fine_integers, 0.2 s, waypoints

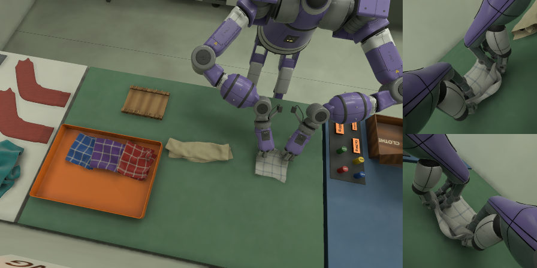R 548 -44 24, 13 5 -99, 92 35 14, 0, tips 16 38 125, 22 53 126, 4 53 126, -13 47 122. L 539 48 23, 14 -5 -99, -92 35 -14, 3, tips 16 -40 122, 21 -58 125, 4 -58 124, -13 -55 121. Base. Camera 905 -272 971, -37 -5 -93, -19 98 2
54846,-4362,2434,17333,25204,1793,0,1593,3786,12547,2157,5276,12636,445,5291,12569,-1254,4705,12203,53901,4845,2318,-17326,25124,-1776,308,1620,-4008,12211,2107,-5797,12452,376,-5835,12418,-1285,-5535,12142,0,0,0

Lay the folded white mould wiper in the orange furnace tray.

55074,-4275,3846,17327,25204,1803,0,1673,5513,11971,2008,4060,12168,468,4745,12297,-1253,4783,12201,54147,4893,3641,-17340,25120,-1761,0,1624,-4593,12015,2095,-5349,12340,395,-5727,12393,-1285,-5481,12140,1,-18,-1
